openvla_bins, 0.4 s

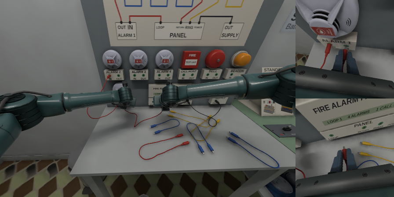R 80 38 579, -3 24 97, 100 -1 3, 12. L -141 34 636, -21 22 95, 96 21 16, 11. Base. Head -2 31. Camera 428, 0 -85 -52

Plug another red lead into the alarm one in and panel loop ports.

128 128 128 128 128 128 0 127 122 138 128 128 128 1 128 128 128 128 128
